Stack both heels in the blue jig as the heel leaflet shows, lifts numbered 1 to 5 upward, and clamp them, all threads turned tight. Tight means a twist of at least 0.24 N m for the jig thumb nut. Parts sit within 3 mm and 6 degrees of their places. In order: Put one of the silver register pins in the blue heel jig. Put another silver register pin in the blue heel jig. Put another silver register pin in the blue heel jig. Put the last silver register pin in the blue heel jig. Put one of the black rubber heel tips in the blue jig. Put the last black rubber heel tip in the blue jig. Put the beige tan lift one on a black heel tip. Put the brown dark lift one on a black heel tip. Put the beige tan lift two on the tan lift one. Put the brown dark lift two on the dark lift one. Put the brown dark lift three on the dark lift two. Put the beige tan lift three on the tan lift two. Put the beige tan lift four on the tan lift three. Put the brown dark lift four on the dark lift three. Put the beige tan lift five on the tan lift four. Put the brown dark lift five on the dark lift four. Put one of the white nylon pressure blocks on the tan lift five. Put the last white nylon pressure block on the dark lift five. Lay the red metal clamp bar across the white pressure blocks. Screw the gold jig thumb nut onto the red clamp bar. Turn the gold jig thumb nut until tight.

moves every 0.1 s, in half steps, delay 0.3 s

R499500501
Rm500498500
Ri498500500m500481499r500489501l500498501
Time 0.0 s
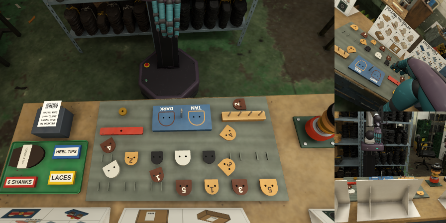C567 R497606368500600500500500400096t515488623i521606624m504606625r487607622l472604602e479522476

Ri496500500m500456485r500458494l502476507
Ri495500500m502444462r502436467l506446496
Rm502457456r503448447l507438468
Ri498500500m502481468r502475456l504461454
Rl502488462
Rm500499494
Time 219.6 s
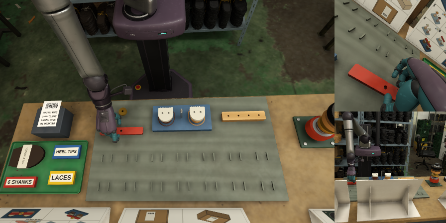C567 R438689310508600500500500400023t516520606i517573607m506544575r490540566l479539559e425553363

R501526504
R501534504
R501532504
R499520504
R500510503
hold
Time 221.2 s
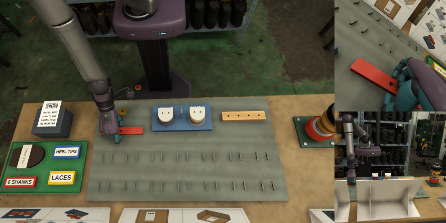C567 R438695310507600500500499400023t516520606i517573607m506544575r490540566l479539559e425559358

Rt500502500i500496501
Rt500502500i499500500
Rt500498500
Rt500502499i501495498m500500498r500501499l500500499
Rt500507497i502490496m500500497r500500497l500500497
Rt501511496i503487495m500500497
Rt501511496i502489495m500500497r500500497
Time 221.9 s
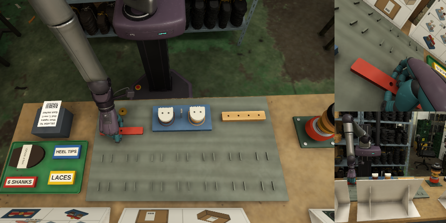C567 R438695310507600500500499400016t517525606i517569608m506544575r490540566l479539559e425558358

Rt501513496i502487495m500500497r500500497l501501498
Rm500500497l501501498
Rt501513495m500500497r500500497l501501498
Ri502487494m500500497r500500497l500500498
hold
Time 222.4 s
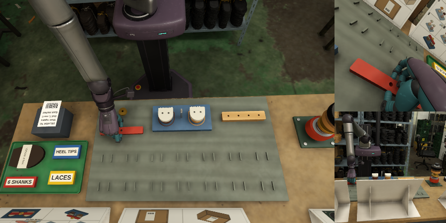C567 R438695310507600500500499400014t517526606i518567608m506544570r490540562l479540556e425558358

Rm500500497r500501497l500500498
R501494501
R501484501
R504460501m500501498r499501499l500501499
R511432503
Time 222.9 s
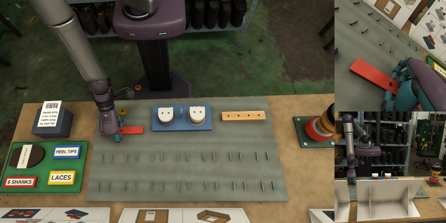C567 R438695310507600499500499400014t517526607i518567608m506544566r490540558l479541553e425558358

R531414505
R557410508r500502499
R584416509
R600424512
R608436513
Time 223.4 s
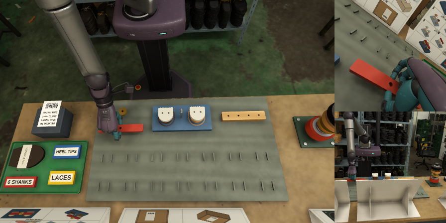C567 R442683310507600499500499400014t517526607i518567608m506545563r490541557l478542552e431546366

R615448515501500499500
R619462516
R623470515
R622480516
R620486515
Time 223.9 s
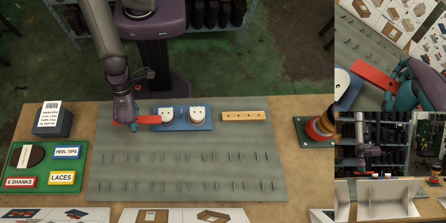C567 R465668313507600500500499400014t517526607i518567608m506545563r490543556l478542551e455534373

R605492513
R578496509
R547498507
hold
hold
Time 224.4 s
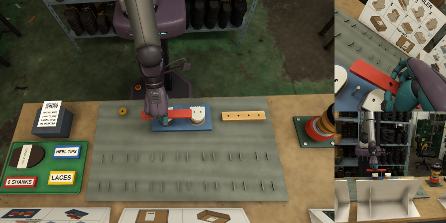C567 R491665316508600500500500400014t517526607i518567608m506545563r490543556l478542551e478533378

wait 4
R497498503
hold
hold
R507500516501500499500
R519504527500502497500
R526508537
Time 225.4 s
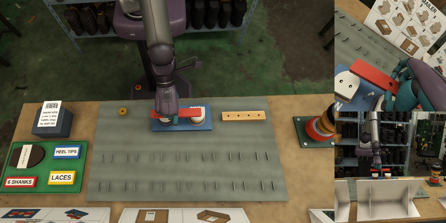C567 R495665316508600500500500400014t517526607i518567608m506545563r490543556l478542551e480533378

R526514534500502497500
R516518524
R506520511
R499516504
R497514503
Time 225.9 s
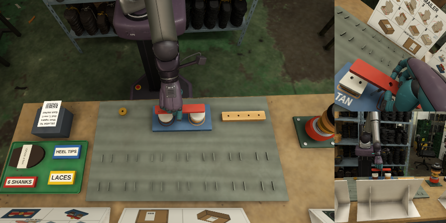C567 R500667322509600500499500400014t517526607i518567608m506545563r490543556l478542551e484534378

Rt502513495
hold
R499498501
hold
hold
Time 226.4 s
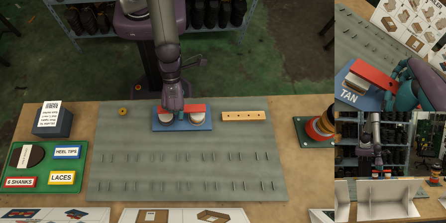C567 R501671322509600500499500400014t518526607i518567608m506545563r490543556l478542551e485536375

R499510501500498500500
R499524501500496500500
R499532501500494500500
R499532501500494500500
R497520503
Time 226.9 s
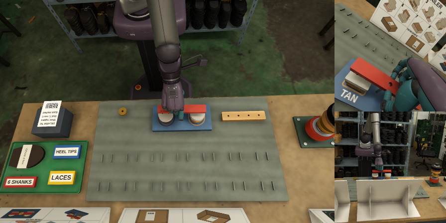C567 R501672322509600500500501400014t518526607i518566608m506545563r490543556l478542551e485537373

hold
R497508503
hold
hold
R496500504
